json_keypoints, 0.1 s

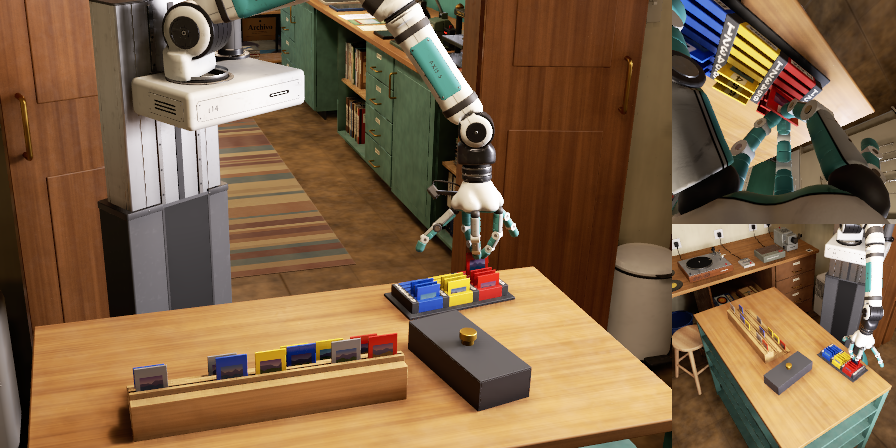R 629 255 91, 13 -6 -99, 65 76 4, 148, tips 0 -119 127, 7 -2 145, 69 95 129, -6 8 147, -9 -4 146. Base. Camera 1633 -1193 858, -65 66 -38, 72 70 0
{"arm": {"points": [613.1, 262.3, 209.7, 573.8, 191.8, 87.5, 683.5, 319.0, 94.4], "thumb": [0.0, -118.7, 127.0], "index": [6.8, -2.2, 144.7], "middle": [68.9, 94.6, 129.4], "ring": [-6.2, 8.4, 146.7], "little": [-9.3, -3.8, 146.5]}, "base": [0.0, 0.0, 0.000]}

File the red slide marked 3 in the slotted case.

{"arm": {"points": [613.0, 263.3, 206.6, 575.8, 192.5, 85.1, 680.7, 318.7, 90.4], "thumb": [0.0, -118.9, 126.8], "index": [1.4, -0.5, 141.5], "middle": [69.2, 94.8, 129.1], "ring": [-4.2, 2.0, 143.6], "little": [-3.8, -0.4, 143.0]}}
